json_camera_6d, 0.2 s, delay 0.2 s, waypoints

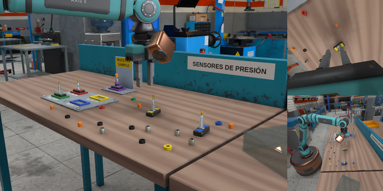R 4 -41 934, 2 97 25, 83 -15 53, 30. Camera 296, -2 -97 -25
{"arm": {"position": [0.004, -0.041, 0.934], "rotation": [-0.551, -0.200, 0.810, 0.834, -0.153, 0.530], "gripper": 0.030}}

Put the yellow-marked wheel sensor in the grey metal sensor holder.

{"arm": {"position": [0.025, -0.032, 0.922], "rotation": [-0.558, -0.193, 0.807, 0.829, -0.156, 0.536], "gripper": 0.030}}
